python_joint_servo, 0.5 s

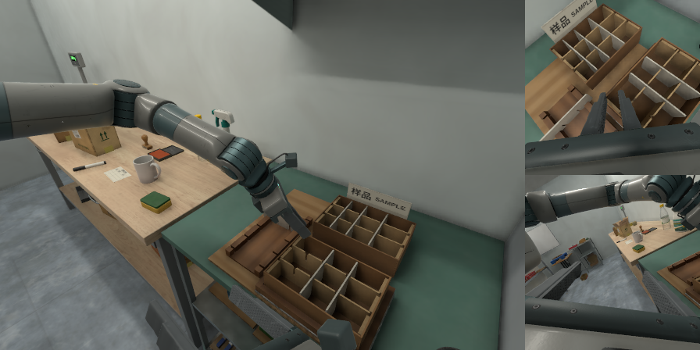R joints -4 11 6 133 -82 93 -17, 349 -59 230, -3 99 -13, 83 -5 -56, 128. L joints 78 26 -100 103 -132 57 56, 670 7 116, 45 -30 -84, -56 -83 0, 24. Torso joints 826. Camera 266 -288 573, 58 63 -51, 71 -70 -4
right.servo_j([-0.076, 0.199, 0.106, 2.317, -1.435, 1.616, -0.298])
right.gripper.move(0.128)
left.servo_j([1.366, 0.459, -1.747, 1.803, -2.302, 0.989, 0.982])
left.gripper.move(0.024)
torso.move(0.826)

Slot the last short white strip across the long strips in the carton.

left.servo_j([1.454, 0.562, -1.837, 1.603, -1.718, 0.698, 0.056])
